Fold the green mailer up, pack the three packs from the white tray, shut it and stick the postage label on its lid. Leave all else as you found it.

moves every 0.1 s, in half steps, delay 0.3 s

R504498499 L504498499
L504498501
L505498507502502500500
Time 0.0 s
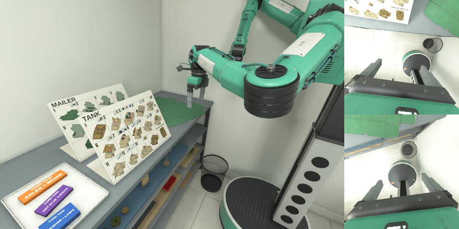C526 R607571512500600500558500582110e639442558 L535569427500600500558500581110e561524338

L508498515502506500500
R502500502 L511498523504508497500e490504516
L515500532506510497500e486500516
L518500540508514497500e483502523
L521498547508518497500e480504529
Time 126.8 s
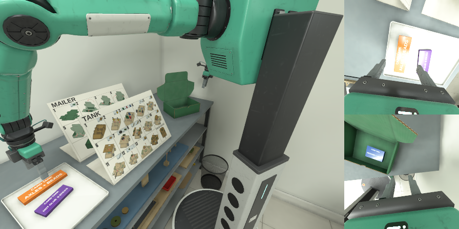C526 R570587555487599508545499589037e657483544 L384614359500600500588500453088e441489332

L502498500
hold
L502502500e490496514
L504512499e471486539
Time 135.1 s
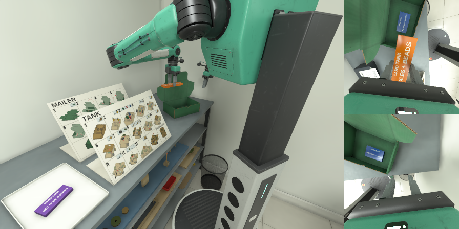C526 R571587556487599508545499589037e657483544 L510576518500600499559500419044e445521447

L563588559502506500500
L545584542
L519570519
L500550502
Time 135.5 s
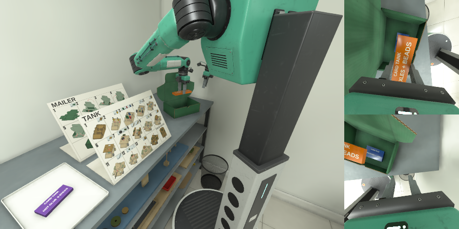C526 R571587556487599508545499589037e657483544 L528595535499600499555499416044e466531463

L493526495
hold
hold
hold
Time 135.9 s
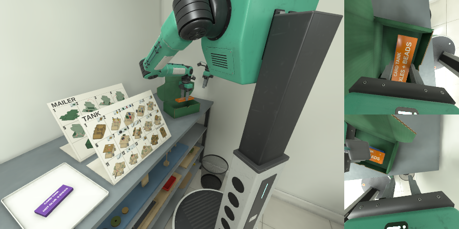C526 R571587556487599508545499589037e657483544 L532608539499600500554500416044e477537466

hold
hold
L495498497
L495498495
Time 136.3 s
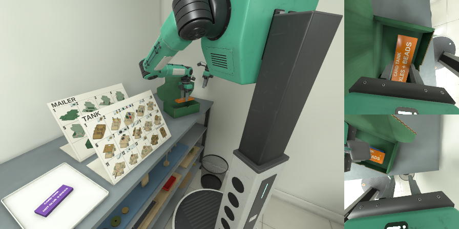C526 R571587556487599508545499589037e657483544 L532609539499600500554500416044e477537466

hold
hold
hold
L498514498
